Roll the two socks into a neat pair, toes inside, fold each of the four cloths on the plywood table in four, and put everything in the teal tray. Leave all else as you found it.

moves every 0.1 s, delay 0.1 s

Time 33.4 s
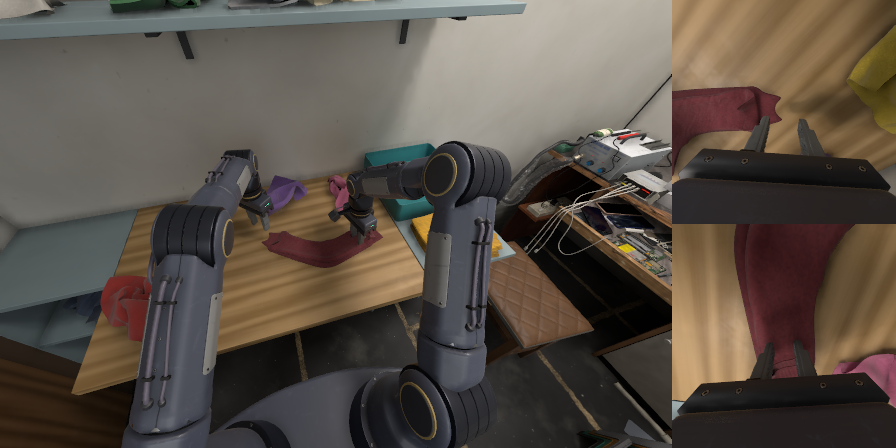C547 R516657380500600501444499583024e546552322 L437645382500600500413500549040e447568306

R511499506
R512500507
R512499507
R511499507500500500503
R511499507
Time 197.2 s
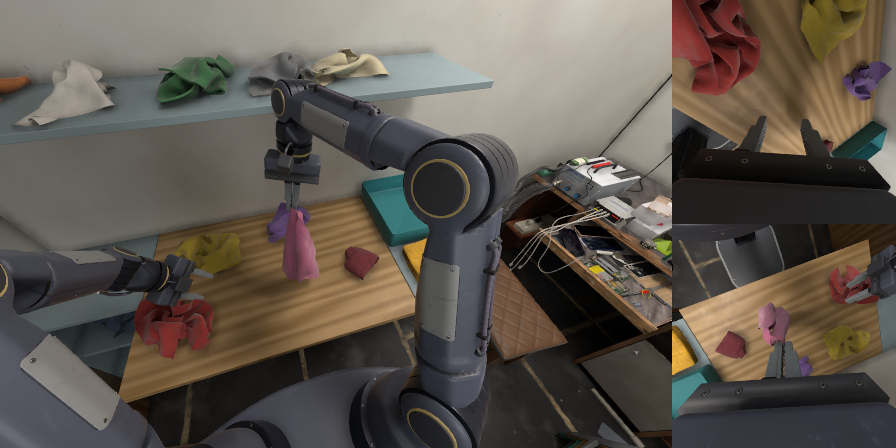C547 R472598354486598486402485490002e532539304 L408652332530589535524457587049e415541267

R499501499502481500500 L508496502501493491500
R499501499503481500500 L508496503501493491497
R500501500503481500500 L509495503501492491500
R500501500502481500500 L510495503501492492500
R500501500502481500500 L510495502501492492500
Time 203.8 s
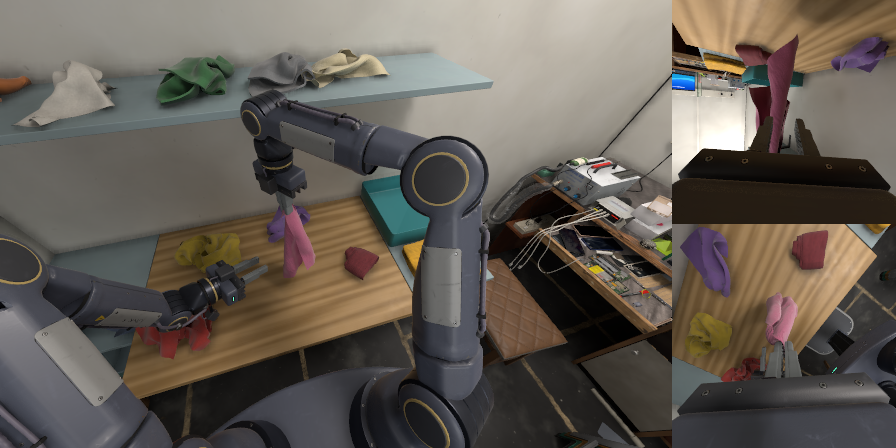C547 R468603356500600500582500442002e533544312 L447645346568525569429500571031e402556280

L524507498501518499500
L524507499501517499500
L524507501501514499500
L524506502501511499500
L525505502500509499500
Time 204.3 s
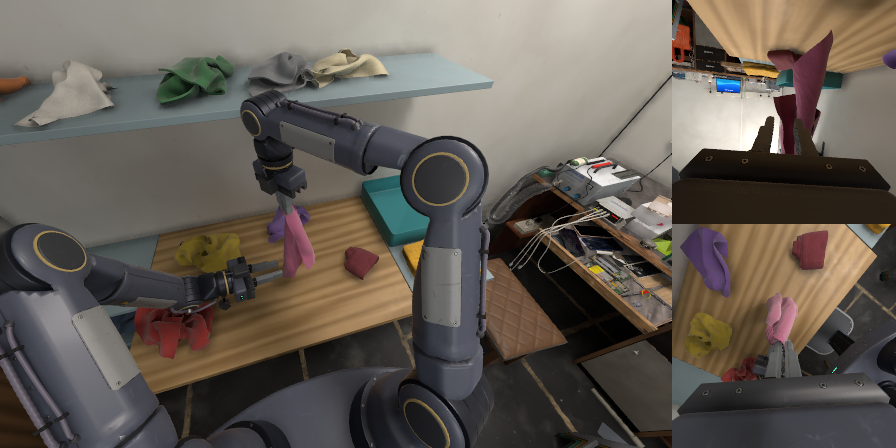C547 R468603356500600500582500442002e533544312 L459649345586523545453500589028e404563289

L524505502500508499500
L525505503501508499500
L524504503500508500500e514509515
L516502501500505500500e511505510
hold
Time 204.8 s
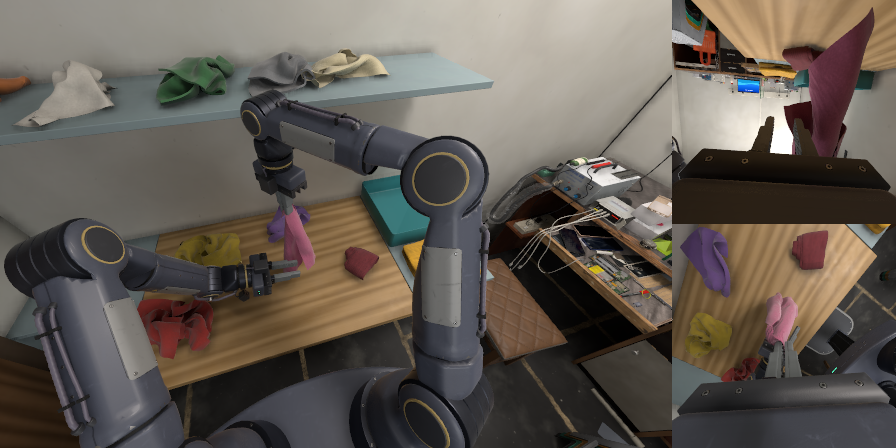C547 R468603356500600500582500442002e533544312 L472652347593521531468500595028e409569297

hold
hold
hold
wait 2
L503500501500498500500
L505501502500496500503
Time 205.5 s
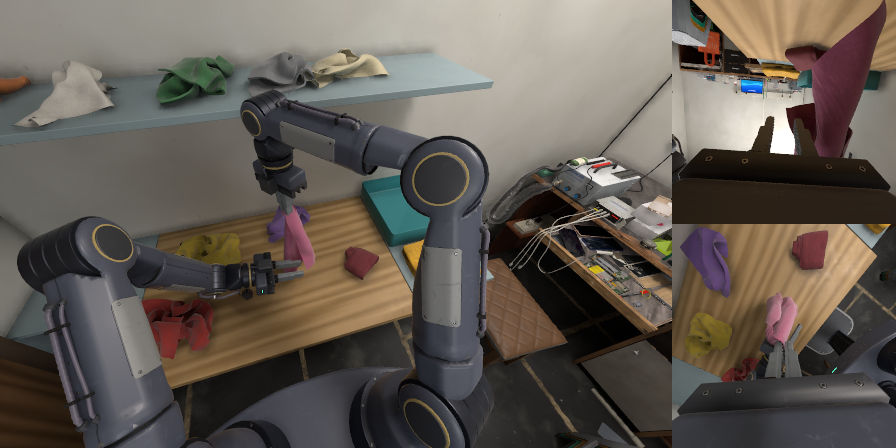C547 R468603356500600500582500442002e533544312 L473652348593521530469500595028e410569298

L507501503500495500500
L506501503500495500504
L506501503500495500500
L506501503500495500506
L507501503500494500500
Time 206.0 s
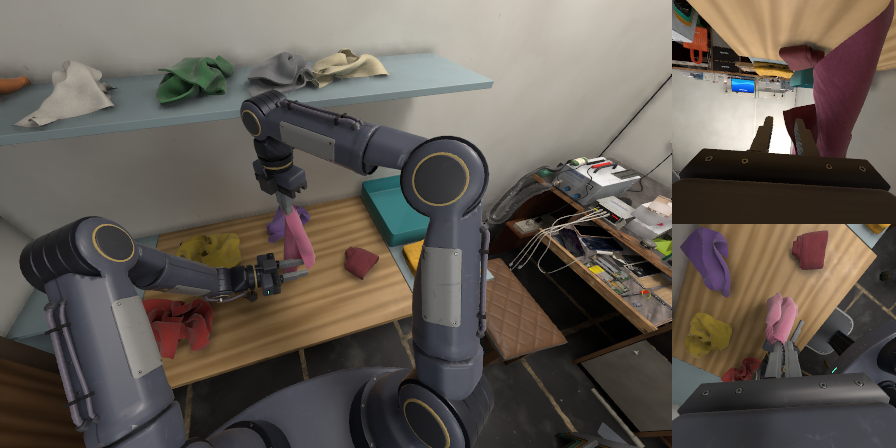C547 R468603356500600500582500442002e533544312 L476653350590521538461500592034e410569298

L507501503500494500500
L506501503500495500500
L505501503500496501500
L504500501500497500500
L502499500500499500503
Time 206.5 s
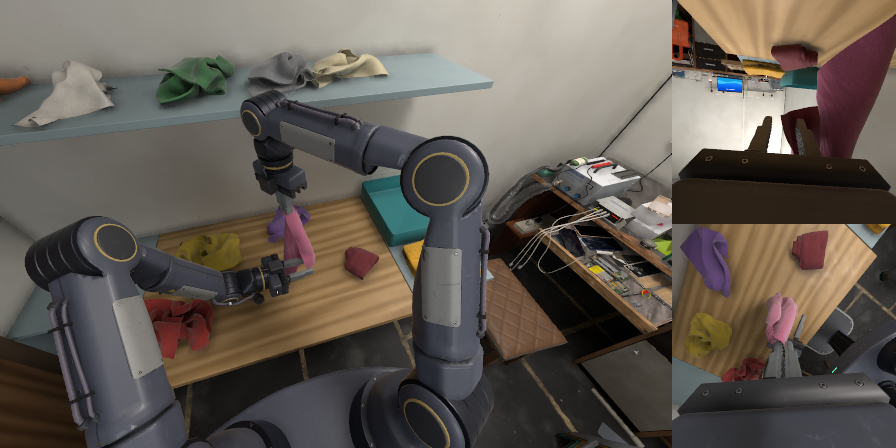C547 R468603356500600500582500442002e533544312 L479654352586521546453500588034e411570299

hold
hold
hold
hold
hold
L501500499501500500463
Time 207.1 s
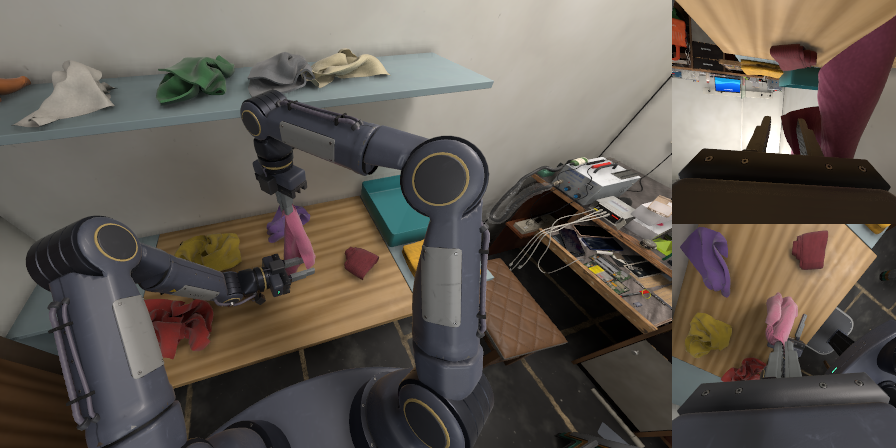C547 R468603356500600500582500442002e533544312 L479654352586521547452500588037e411570299

hold
hold
L500499499
hold
hold
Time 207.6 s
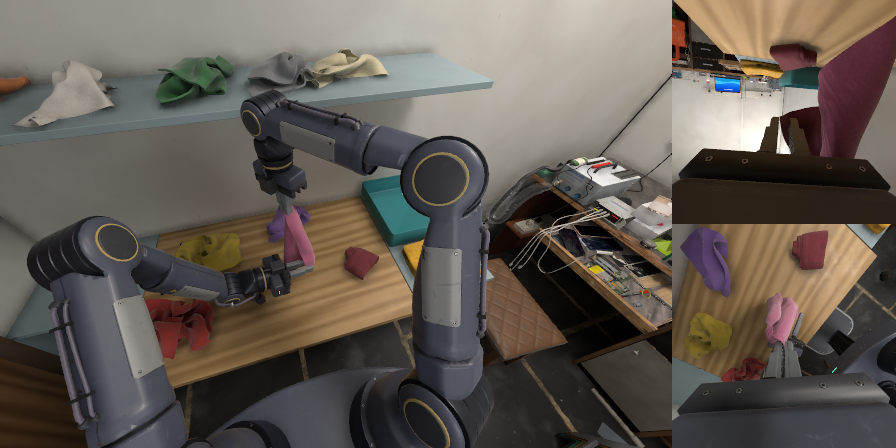C547 R468603356500600500582500442002e533544312 L479654352586521547452499588002e411570299

hold
hold
hold
hold
hold
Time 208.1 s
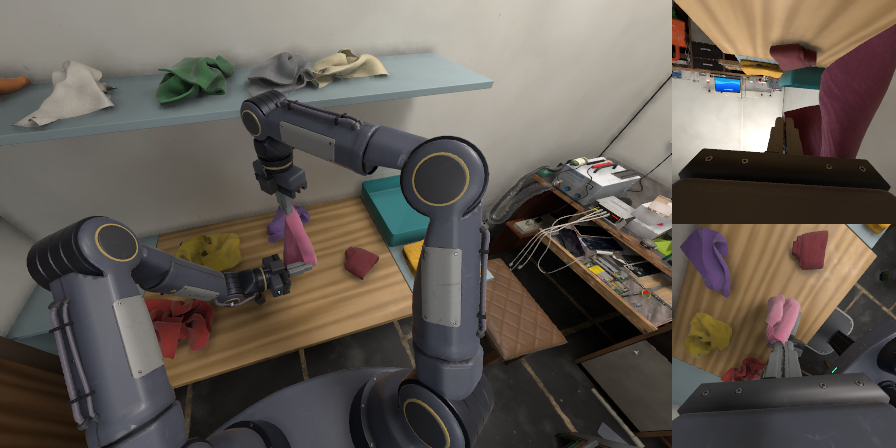C547 R468603356500600500582500442002e533544312 L479654352586521547452499588002e411570299

hold
hold
hold
hold
hold
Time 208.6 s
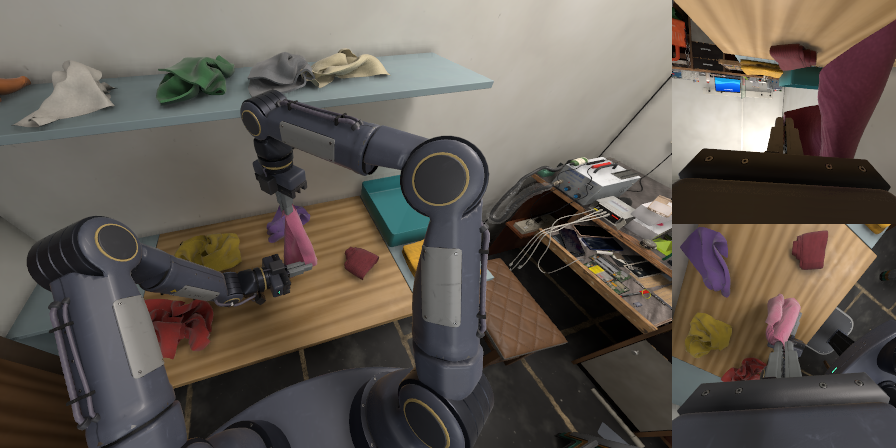C547 R468603356500600500582500442002e533544312 L479654352586521547452499588002e411570299

hold
hold
hold
hold
hold
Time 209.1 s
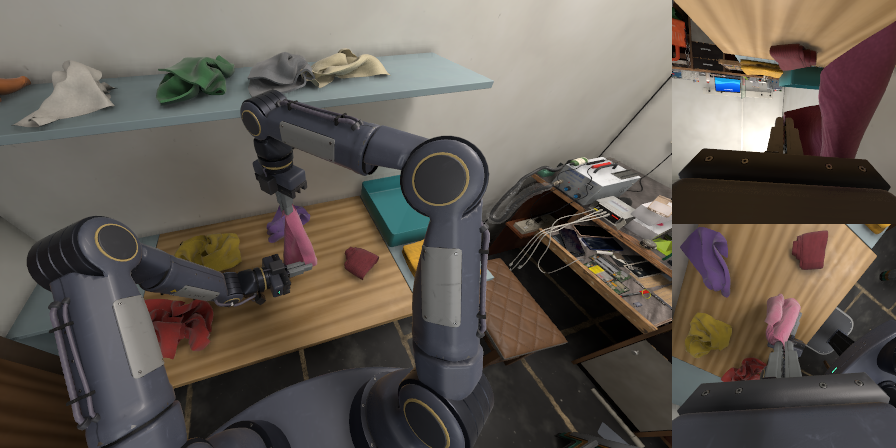C547 R468603356500600500582500442002e533544312 L479654352586521547452499588002e411570299

hold
R504498500501507502500 L493497500499500502500
R508496502501513503500 L485495502498501503500
R510495503501516503500 L481494503498502504500
R509496504501516503500 L482495504498502505500
R509496505501517503500 L482494505498501505500
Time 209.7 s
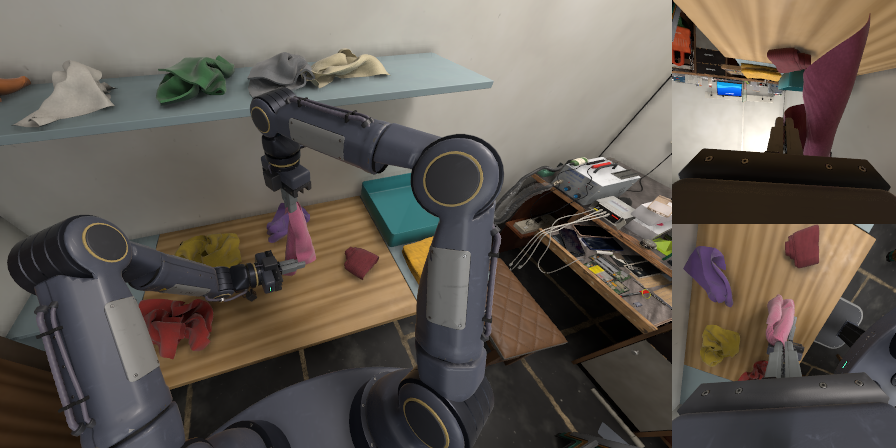C547 R472601358496600502567504426002e537542310 L472652353585527544454499589002e410566295

R508497505501517503500 L483493504498501504500
R508497505501516503500 L483492504498501504500
R508498505501516503500 L484492504498502504500
R507498506502517503500 L484492504498502504500
R507498506501517503500 L484492505498502504500
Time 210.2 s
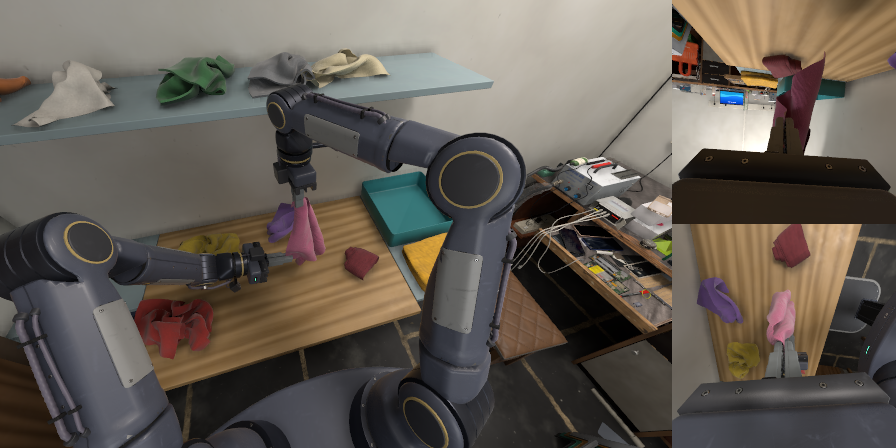C547 R475601361492600505544508411002e540541308 L464649356584535541456499590002e411561292

R506499506501516503500 L485492505498501504500
R507499507501516503500 L486491505498501505500
R507499507501517504500 L486490505498501506500
R506500508501517505500 L486490505498501508500
R506502509502517506500 L485489505498501508500
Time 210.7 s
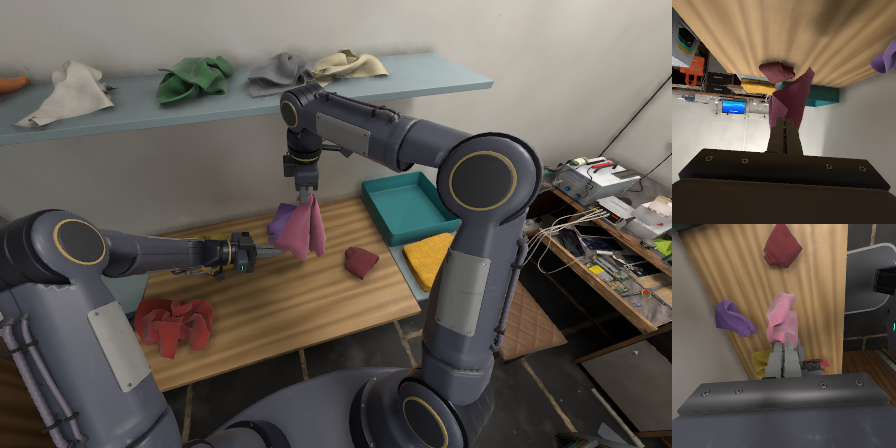C547 R478601366487599510511512401002e543540305 L455644359581545537459499591002e413556288

R506502509502516506500 L486489505499501508500
R506502510501516505500 L486488505499500508500
R505503511501517505500 L486487506498500509500
R504504511501517506500 L487487506498501509500
R504504511501517506500 L488487505499501508500
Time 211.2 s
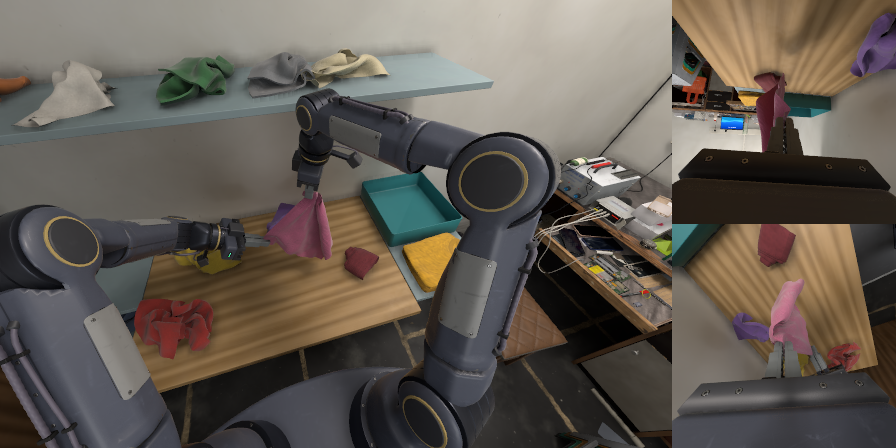C547 R481602371482597516483513402002e545539304 L448639362574557535460496591002e417552285

R504504512501517506500 L488486506499501508500
R503504512501516505500 L489486506498500508500
R503504511501517505500 L490486507498500509500
R502505510502517506500 L490487507499501509500
R501505510502516507500 L492488507499501509500
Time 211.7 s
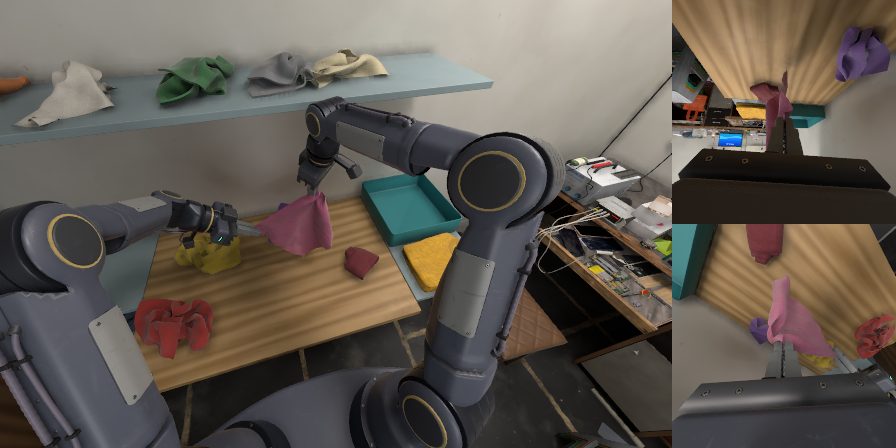C547 R482605378478594525449511415002e545539304 L441631366564570532462492592002e423548283

R500505510501515508500 L492488507499500509500
R500505510501515508500 L492488507500500509500
R500506510502515508500 L492487508500500509500
R500506510502515508500 L493488508500500509500
R500506510502515508500 L493488508500500510500
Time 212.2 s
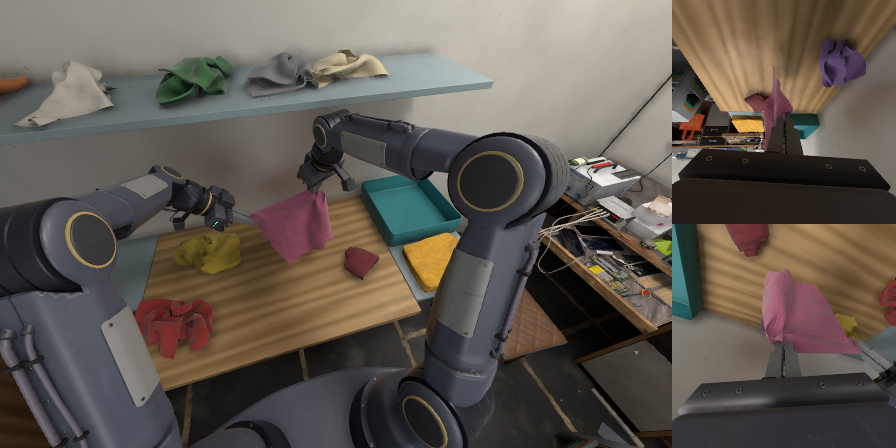C547 R482608384473590533428504430002e545539304 L437625370552579531463488592002e427546283

R499506509502515508500 L494488508500500510500
R499507509502515508500 L494487508500500509500
R499508510501515508500 L494487509500500509500
R499508511501515508500 L495487509500501509500
R499509510502515508500 L495488509500500510500e515503508
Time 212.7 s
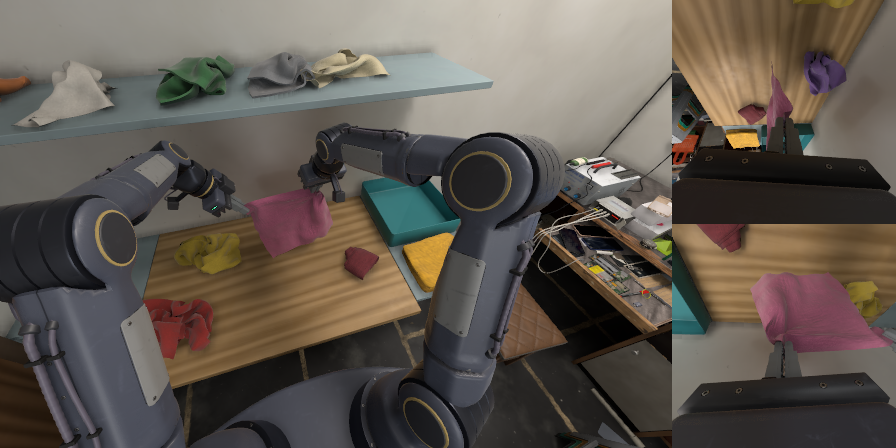C547 R481612390470585543412494452002e544539304 L434619375538587530466483592002e432546284

R499508509502514508500 L496489509500500509500
R500504505501509505500 L497492505500500506500
hold
hold
hold
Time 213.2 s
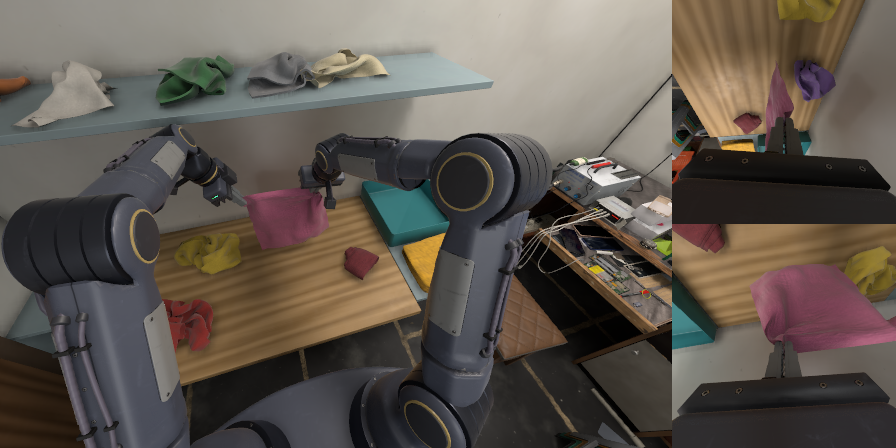C547 R481615393470582549407486467002e541539304 L432616378529591530468480593002e437547287

hold
hold
hold
hold
hold
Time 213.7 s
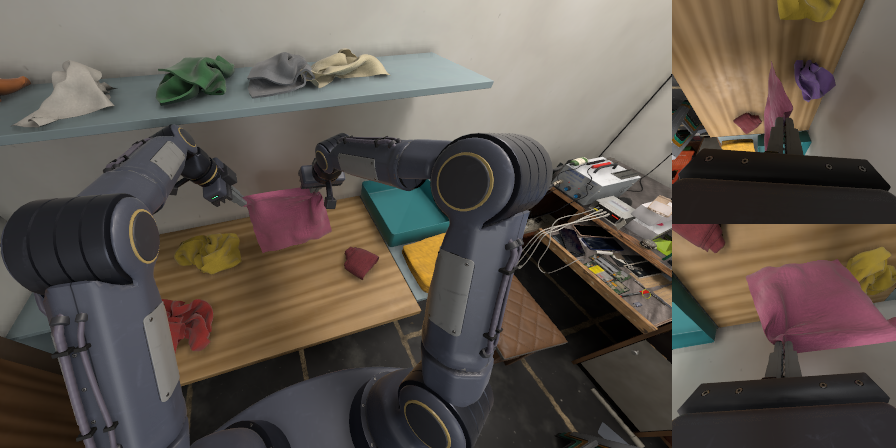C547 R481615393470582549407486467002e541539304 L432616378529591530468480593002e437547287

hold
hold
hold
hold
hold
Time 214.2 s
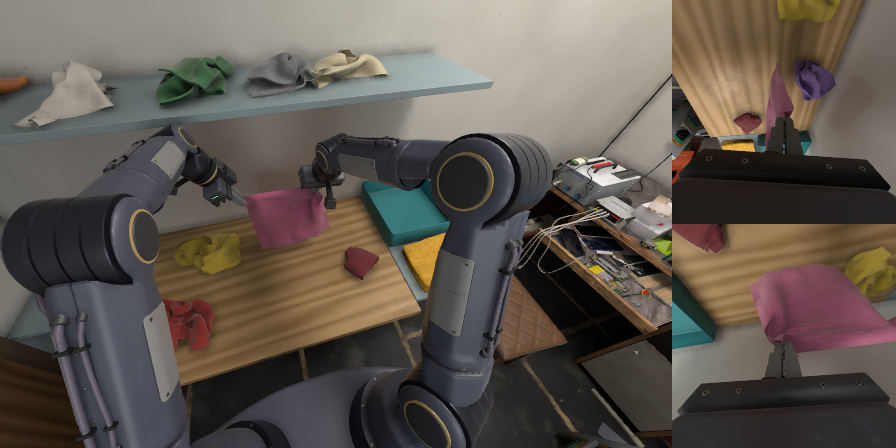C547 R481615393470582549407486467002e541539304 L432616378529591530468480593002e437547287

hold
hold
hold
hold
hold
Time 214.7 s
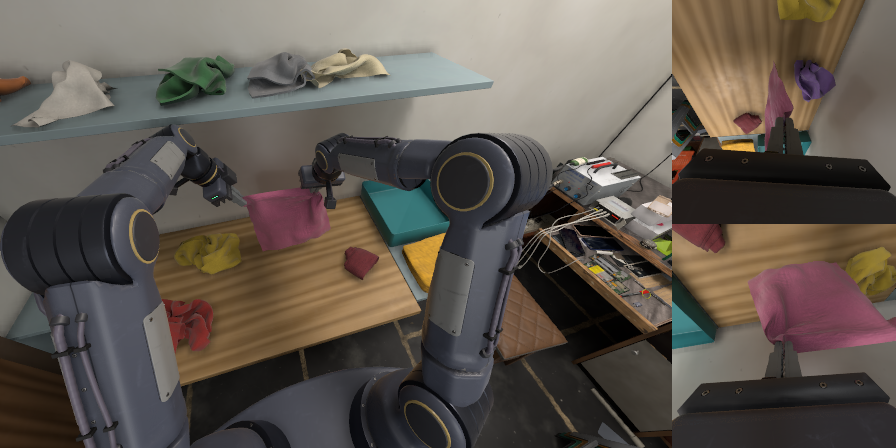C547 R481615393470582549407486467002e541539304 L432616378529591530468480593002e437547287

hold
hold
hold
hold
hold
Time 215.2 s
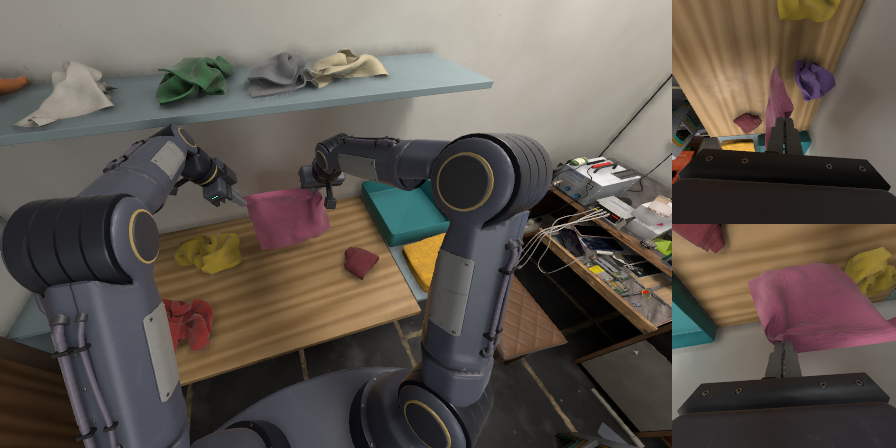C547 R481615393470582549407486467002e541539304 L432616378529591530468480593002e437547287

hold
hold
hold
hold
R500502501506501501500 L500501500501500500500
R500503503512502503500 L499503502501500501500
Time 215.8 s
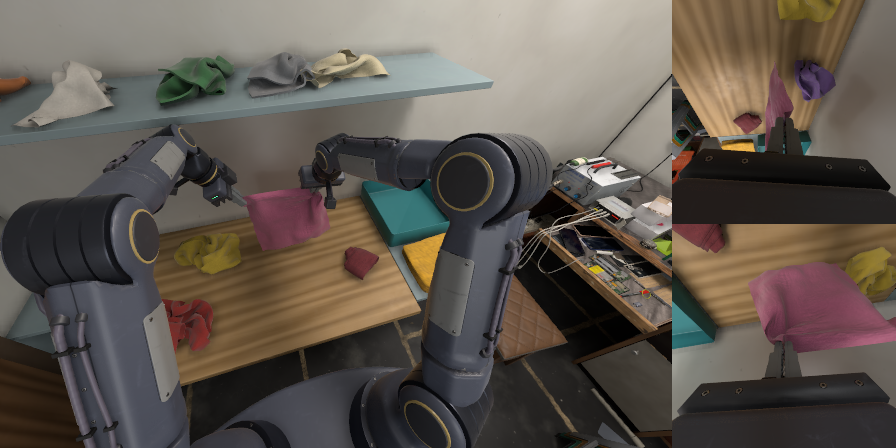C547 R481615393470581550407486467002e541539304 L432616378529591530468480593002e437547287

R499503503515502504500 L499503503501500501500
R499503503515502503500 L499503503501500501500
R499504502514501503500 L499503502501500501500
R498504502514501504500 L498504502501499501500
R499504502514502504500 L499503503502499501500
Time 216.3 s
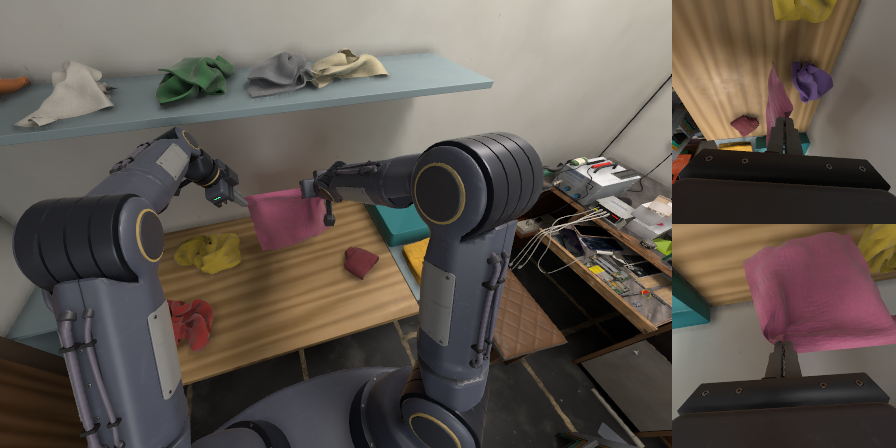C547 R480618395466562571407488466002e529536296 L431618381527591532468477592002e437548288

R499504502515502503500 L499504503
R499502503515502503500 L499503503501500501500
R500501504515502504500 L499503503501500502500
R500502504515502504500 L500503503
R500503504515501503500 L500503503501500501500
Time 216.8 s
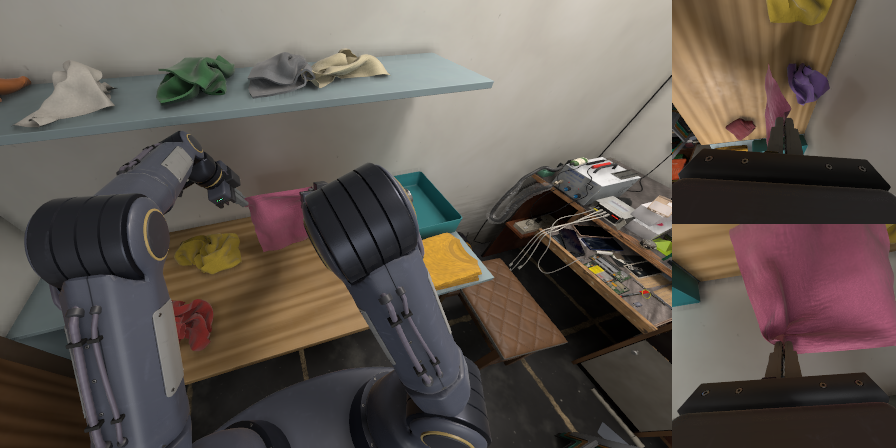C547 R479620397465541584406491466002e505542290 L431620383525591533468475592002e438549289

R499503503515501503500 L500503503501499501500
R500503502514501503500 L500503502
R500502501509501502500 L500502501501500501500
L500500500
hold
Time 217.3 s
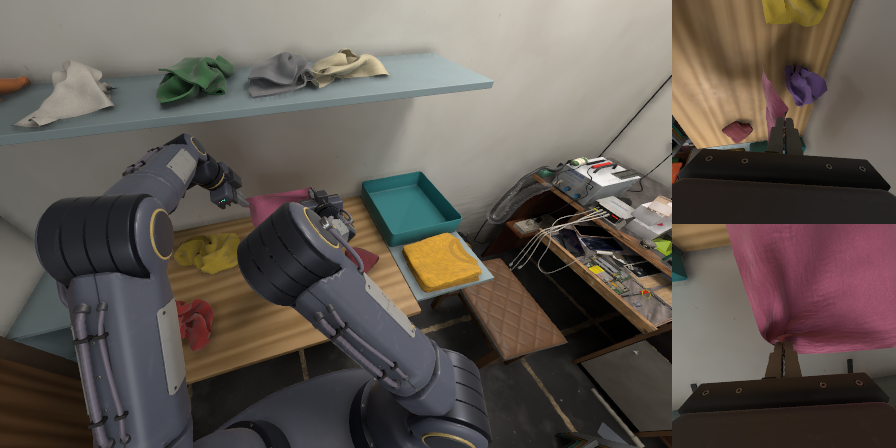C547 R479622398465521591406494466002e487555290 L430622384523591535468473591002e439550290

hold
hold
hold
hold
R501499499
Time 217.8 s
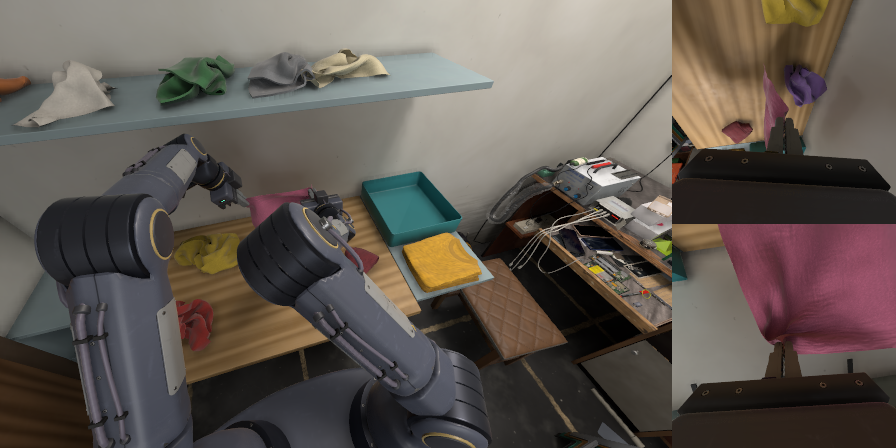C547 R479622398465521591406494466002e486555290 L431622384523591535468473591002e439550290

hold
hold
hold
hold
hold
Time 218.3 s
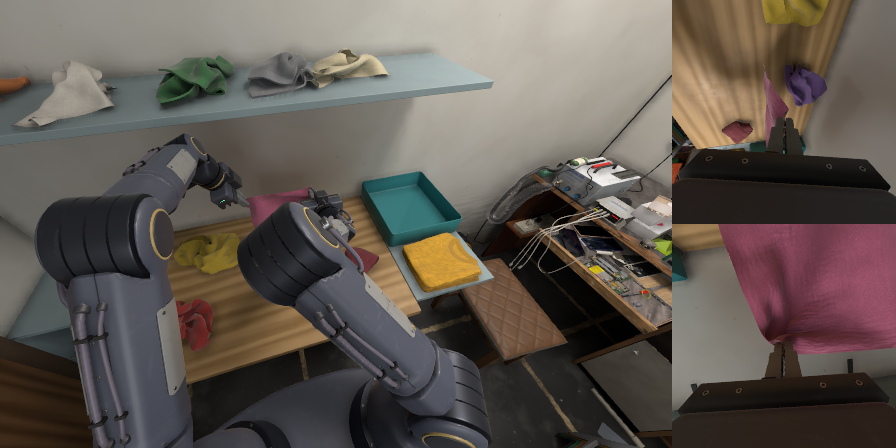C547 R479622398465521591406494466002e487555290 L431622384523591535468473591002e439550290

hold
hold
R501502496495499503500 L502495498499500500500
R502504493489498505500 L504491497498500500500
R503504492486497505500 L506489496498500500500
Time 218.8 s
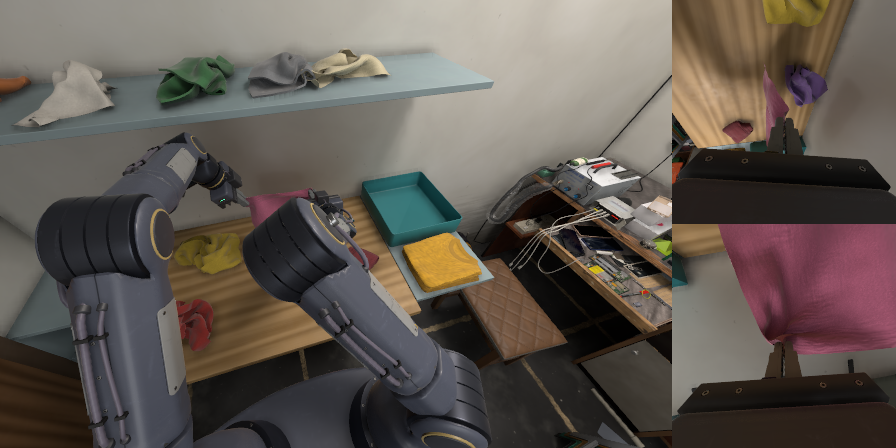C547 R479623397463527589407488465002e492551291 L431620384524591533468475591002e439550290

R503504492486496505500 L506489496498501500500
R502503492486496505500 L505489496498501500500
R501504492486496505500 L505490496498500499500
R501504491486496505500 L505490495498500499500
R502504491486496505500 L505487496499501500500
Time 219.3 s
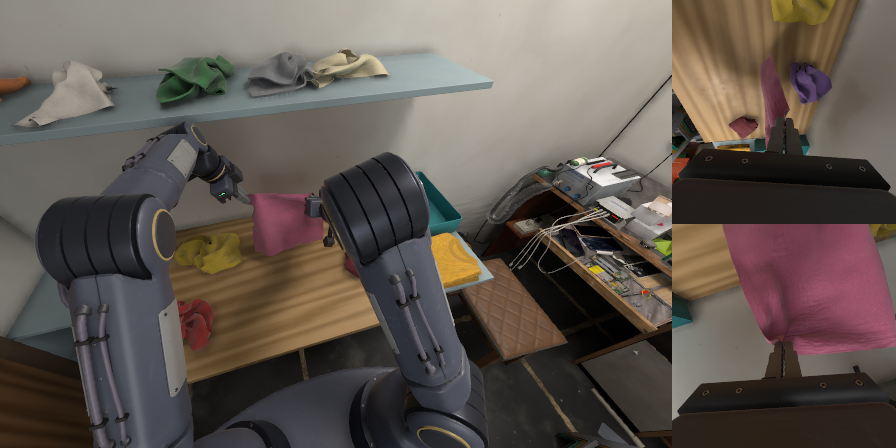C547 R479625394455543578411472464002e509542295 L433617382524592529468479593002e440549290

R502504491486496505500e543492513 L505483498499501500500
R503505491486496505500 L507478499
R502498502505502498500 L502499500500500500500
R502496507511503496500
hold
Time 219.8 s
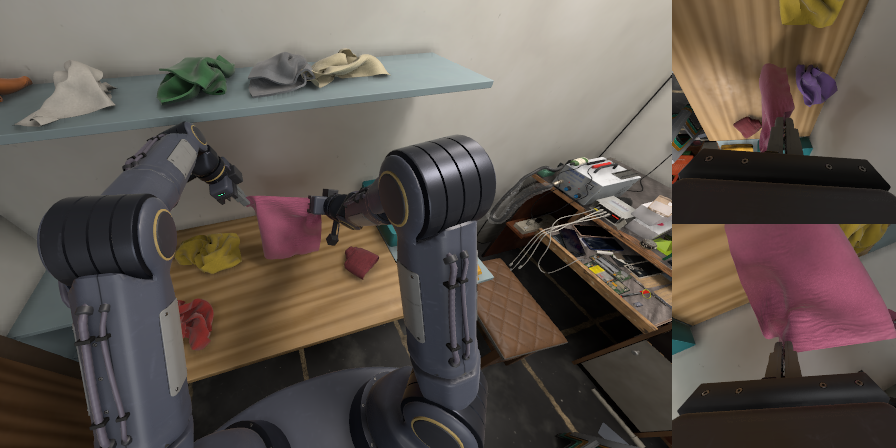C547 R479626392452549572413466465002e524539300 L433617380525593526468482593002e440550291

hold
hold
R501500500 L502502498500500500500
L503505496
L502506493
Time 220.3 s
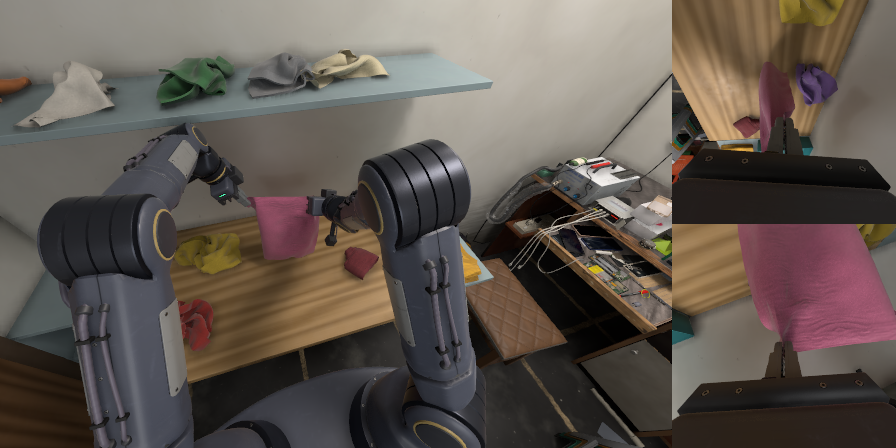C547 R480626393452548574412467465002e518539298 L434618380525593526468482593002e440549290

L502503493
hold
hold
hold
R500499499
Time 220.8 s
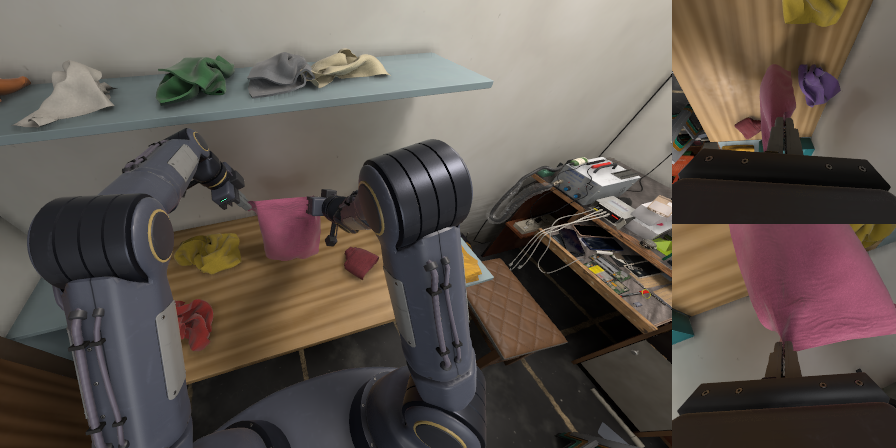C547 R480626392452548574412467465002e518539298 L434620378525593526468482593002e440548289

hold
hold
R494504491493500503510
R488509483486500505506
R486510480484500506500
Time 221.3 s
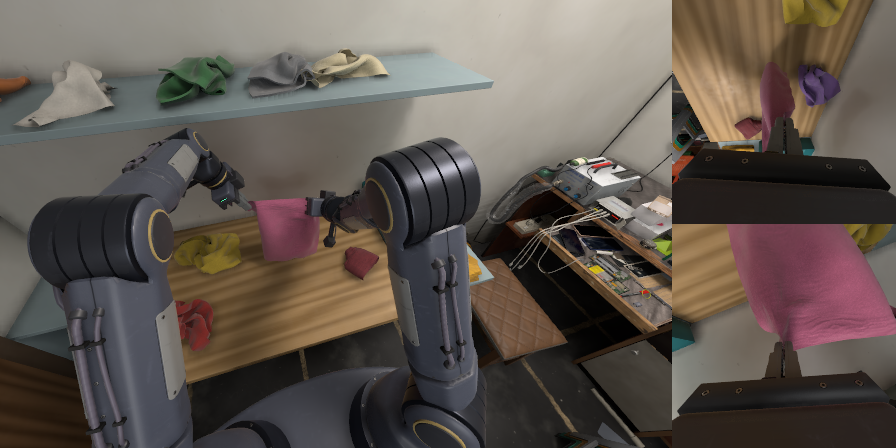C547 R478628390451552570413463467002e520539298 L434620378525593526468482593002e440548289

R487510480484499506504
R489510481483499506500
R491509483484500506503
R493509485487500505500
R495505489491499503500
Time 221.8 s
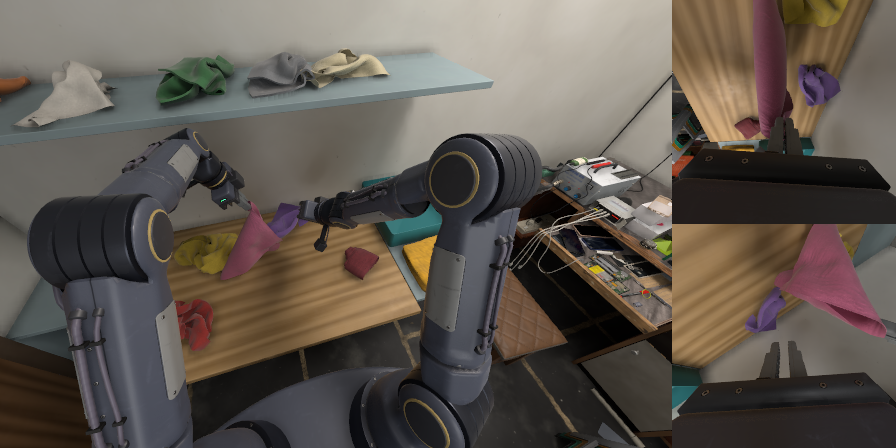C547 R472633381445565553418446481012e540540306 L434620378525593526468482593002e440548288

R496503491492499503500
R497502492492500504503e542525524
R495504489489500504500e537529524
R495505487486499505503
R495506486484499507500
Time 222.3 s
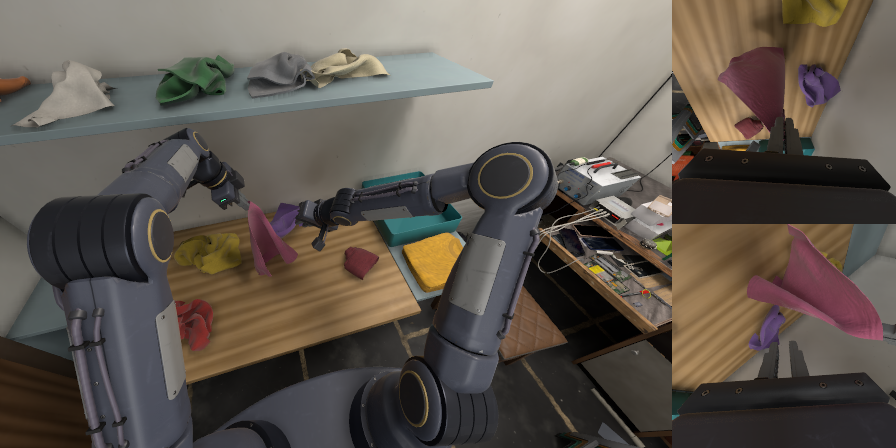C547 R470636376440570539422438493018e564554320 L434620378525593526468482593002e440548288

R496506486484499507503
R496506487484499506500
R497505488484500506503
R498504489483500506500
R499503491484499506503
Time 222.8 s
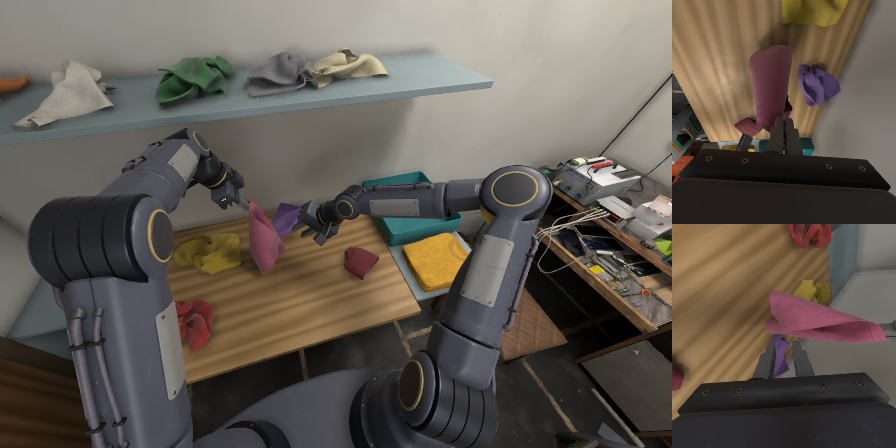C547 R469639370433572519429431511024e573567327 L434620378525593526468482593002e440548288

R499503492484499506500
R500503492484500506503
R500501493483500506500
R500500493483500506500e509531509
R502500495485502506500e509526506
